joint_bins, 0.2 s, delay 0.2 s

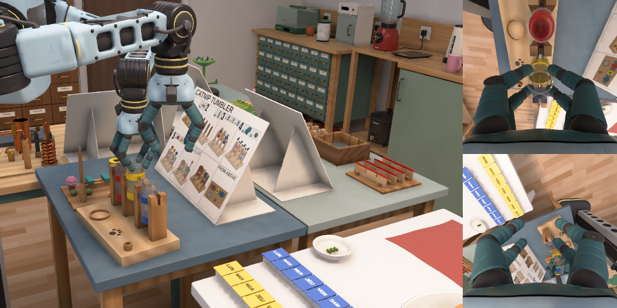R joints 101 80 -93 118 96 -96 -140, 404 -339 331, 0 1 -100, -100 4 0, 45, tips 18 -31 131, 19 30 131, -19 31 131, -19 -30 131. L joints 72 4 -92 99 -107 90 123, 327 -77 184, -2 2 -100, 89 46 0, 21, tips 19 19 130, 19 -18 130, -19 -17 130, -19 18 130. Torso joints 794. Base. Camera 361 -1252 661, 16 92 -36, 99 -16 4

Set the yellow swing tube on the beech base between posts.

128 128 128 128 128 128 128 104 128 128 128 128 128 128 128 128 128 128 128 128 127 127 127 126 127 127 127 13 128 128 128 128 128 128 128 128 128 128 128 128 128 128 128 128
